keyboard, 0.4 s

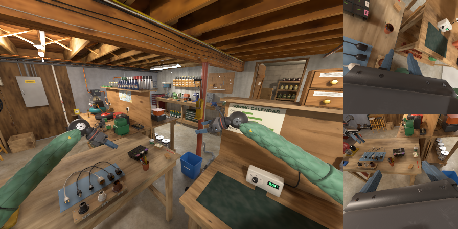R 180 274 660, -76 40 51, 51 -11 85, 110. L -352 383 619, 63 72 28, 70 -39 -59, 37. Camera 681, 0 28 96, 100 0 0

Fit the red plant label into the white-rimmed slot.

L> d39 f58 w64 k5 q5 l1 x16
